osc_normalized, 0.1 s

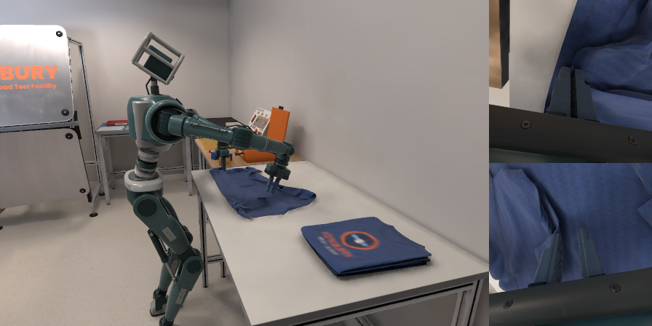R 490 -292 38, -36 3 -93, 93 -9 -36, 19. L 412 183 24, 0 1 -100, -9 -100 -1, 3. Base. Camera -135 -1533 581, 35 89 -28, 93 -37 -1

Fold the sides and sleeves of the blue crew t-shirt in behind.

[-0.009, -0.012, 0.039, -0.005, -0.027, 0.001, 0.65, 0.000, 0.000, 0.000, 0.000, 0.000, 0.000, 0.91, 0.000, 0.000, 0.000]
